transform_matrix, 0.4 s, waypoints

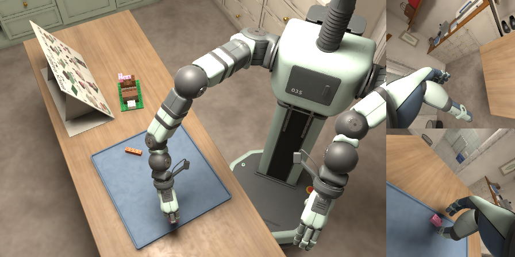R 553 -280 70, -1 0 -100, 79 61 -1, 36, tips 13 15 104, 20 63 106, 6 64 105, -8 34 55. L 572 92 390, 0 0 -100, -100 0 0, 81, tips 13 10 103, 18 -89 104, 3 -89 105, -11 -90 102. Base. Camera 996 -12 1280, -53 -23 -82, -41 91 0
right matrix: -0.609 0.793 -0.013 0.553 0.793 0.609 0.002 -0.280 0.009 -0.009 -1.000 0.070; gripper: 0.036; thumb: 0.013 0.015 0.104; index: 0.020 0.063 0.106; middle: 0.006 0.064 0.105; ring: -0.008 0.034 0.055
left matrix: 0.001 -1.000 -0.003 0.572 -1.000 -0.001 0.000 0.092 0.000 0.003 -1.000 0.390; gripper: 0.081; thumb: 0.013 0.010 0.103; index: 0.018 -0.089 0.104; middle: 0.003 -0.089 0.105; ring: -0.011 -0.090 0.102
base: 0.000 0.000 0.000

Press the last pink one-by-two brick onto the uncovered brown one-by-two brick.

right matrix: -0.629 0.777 -0.006 0.560 0.777 0.629 0.005 -0.272 0.008 -0.001 -1.000 0.056; thumb: 0.013 0.014 0.104; index: 0.020 0.064 0.106
left matrix: 0.001 -1.000 -0.003 0.571 -1.000 -0.001 0.000 0.091 0.000 0.003 -1.000 0.390
